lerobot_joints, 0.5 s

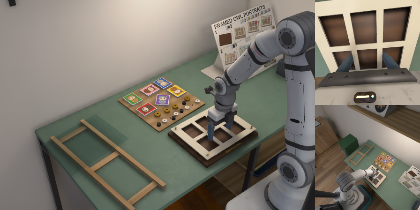R joints 2 12 136 1 32 -5, 409 -10 42, 0 1 -100, 4 -100 -1, 86. Torso joints 508. Base. Camera -319 810 1032, 63 -46 -63, -58 -81 0
{"j1.pos": 2.0, "j2.pos": 12.4, "j3.pos": 136.0, "j4.pos": 1.1, "j5.pos": 31.7, "j6.pos": -5.5, "grip.pos": 78, "t1.pos": 507.8, "forward.pos": 0.0, "left.pos": 0.0, "turn_left.pos": 0.0}

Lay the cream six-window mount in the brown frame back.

{"j1.pos": 2.0, "j2.pos": 14.4, "j3.pos": 136.5, "j4.pos": 1.2, "j5.pos": 29.2, "j6.pos": -5.6, "grip.pos": 87, "t1.pos": 507.9, "forward.pos": 0.1, "left.pos": 0.0, "turn_left.pos": 0.0}
